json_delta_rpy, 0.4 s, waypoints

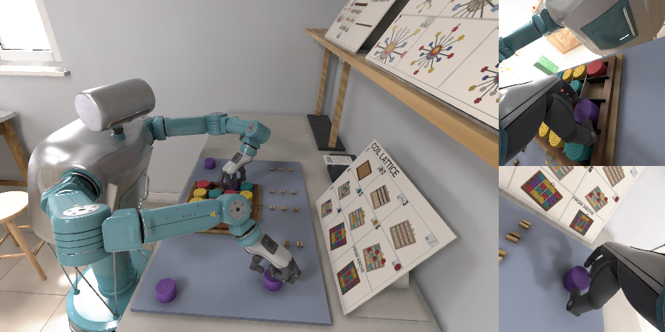R 714 -329 37, 0 0 -100, 95 -31 0, 32, tips 16 14 108, 16 79 109, 6 43 74. L 555 41 43, 0 0 -100, 69 72 0, 25, tips 16 -19 107, 17 -74 108, 6 -45 63. Base. Camera 690 -771 616, -8 86 -51, 100 10 1

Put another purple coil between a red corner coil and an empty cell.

{"right": {"position": {"x": -0.1, "y": -0.4, "z": -0.5}, "rotation": {"roll": 0.1, "pitch": -0.2, "yaw": -0.7}, "grip": 0.22, "thumb": {"thumb_x": 1.3, "thumb_y": 6.9, "thumb_z": -2.2}, "index": {"index_x": 1.4, "index_y": -7.1, "index_z": -2.0}, "middle": {"middle_x": 0.0, "middle_y": 0.0, "middle_z": -3.0}}, "left": {"position": {"x": -0.1, "y": 0.0, "z": -0.8}, "rotation": {"roll": 0.0, "pitch": 0.0, "yaw": -0.2}, "grip": 0.30, "thumb": {"thumb_x": -1.1, "thumb_y": 2.4, "thumb_z": 0.2}, "index": {"index_x": -0.1, "index_y": -3.0, "index_z": 0.0}, "middle": {"middle_x": 0.0, "middle_y": 0.0, "middle_z": -0.1}}}
